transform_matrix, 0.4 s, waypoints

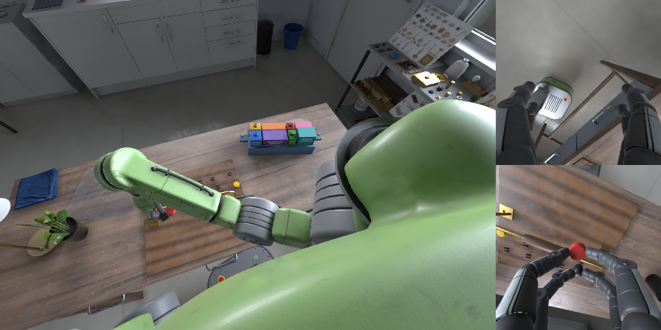R 381 99 192, 4 1 -100, -18 98 1, 21, tips 19 -19 146, 18 18 146, -18 13 144, -18 -13 144. L 63 598 124, 0 0 -100, 89 45 0, 126, tips 18 74 147, 18 -74 147, -18 -74 147, -18 74 147. Base. Head -30 60. Camera 89 -31 778, 43 -25 -87, -50 -87 0
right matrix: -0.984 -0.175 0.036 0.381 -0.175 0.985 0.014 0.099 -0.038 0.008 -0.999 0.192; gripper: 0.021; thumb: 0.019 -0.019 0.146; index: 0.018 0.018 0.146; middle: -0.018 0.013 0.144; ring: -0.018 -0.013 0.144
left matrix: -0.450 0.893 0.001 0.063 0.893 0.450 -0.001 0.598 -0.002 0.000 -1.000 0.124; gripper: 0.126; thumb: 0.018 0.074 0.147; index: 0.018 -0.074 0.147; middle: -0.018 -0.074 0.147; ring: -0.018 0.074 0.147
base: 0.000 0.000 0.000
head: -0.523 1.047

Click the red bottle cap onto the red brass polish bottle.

right matrix: -0.972 -0.201 0.121 0.442 -0.197 0.979 0.043 -0.034 -0.127 0.018 -0.992 0.210; gripper: 0.006; thumb: 0.019 -0.010 0.143; index: 0.018 0.006 0.142; middle: -0.018 0.006 0.142; ring: -0.018 -0.007 0.142
left matrix: -0.450 0.893 0.000 0.063 0.893 0.450 -0.001 0.598 0.000 -0.001 -1.000 0.124
